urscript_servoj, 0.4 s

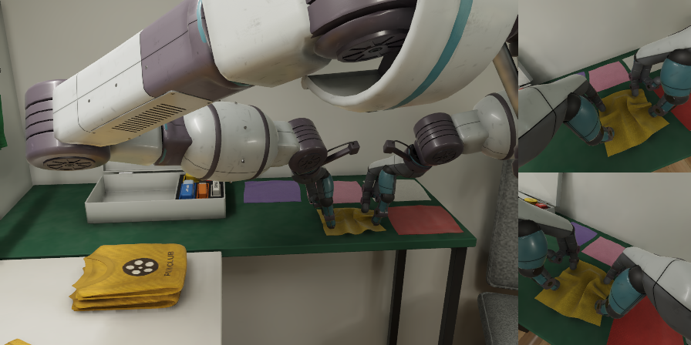R joints 50 66 -72 131 10 -63 100, 512 -212 21, 8 25 -96, 96 -27 1, 26, tips 22 26 153, 22 90 155, 9 54 93. L joints 81 32 -99 115 25 -54 86, 544 -109 21, -11 -26 -96, -93 37 0, 25, tips 22 -27 153, 22 -90 155, 9 -54 93. Torso joints 516. Base. Camera -345 500 519, 84 -41 -35, -44 -90 -1
servoj([0.8707, 1.1475, -1.2491, 2.2808, 0.1833, -1.1014, 1.7397]) # right
rq_move(199) # right
set_thumb([0.022, 0.026, 0.153]) # right
set_index([0.022, 0.090, 0.155]) # right
set_middle([0.009, 0.054, 0.093]) # right
servoj([1.4111, 0.5665, -1.7356, 2.0045, 0.4294, -0.9436, 1.4961]) # left
rq_move(202) # left
set_thumb([0.022, -0.027, 0.153]) # left
set_index([0.022, -0.090, 0.155]) # left
set_middle([0.009, -0.054, 0.093]) # left
set_torso([0.516])
set_base([0.000, 0.000, 0.0000])

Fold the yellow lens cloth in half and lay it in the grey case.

servoj([0.8680, 1.1459, -1.2506, 2.2782, 0.1773, -1.0997, 1.7419]) # right
rq_move(219) # right
set_thumb([0.022, 0.032, 0.153]) # right
set_index([0.023, 0.082, 0.155]) # right
set_middle([0.009, 0.054, 0.092]) # right
servoj([1.4096, 0.5658, -1.7352, 2.0023, 0.4247, -0.9418, 1.4969]) # left
rq_move(243) # left
set_thumb([0.021, -0.032, 0.153]) # left
set_index([0.023, -0.083, 0.155]) # left
